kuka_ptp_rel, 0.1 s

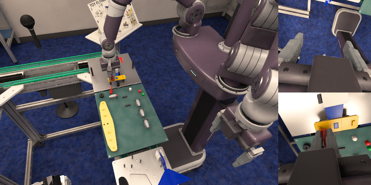R joints 1 45 24 91 1 21 89, 459 -192 1004, -1 0 -100, -100 1 1, 13. L joints 48 -2 18 121 0 43 -48, 252 399 1234, 0 0 -100, 0 -100 0, 94. Torso joints 907. Base. Camera 563 522 1685, -23 -62 -75, -95 32 3

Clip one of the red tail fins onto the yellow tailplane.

R: PTP_REL {A1 0.40, A2 0.28, A3 -0.23, A4 -0.47, A5 -0.01, A6 0.42, A7 -0.40}
R: GRIP(8.8)
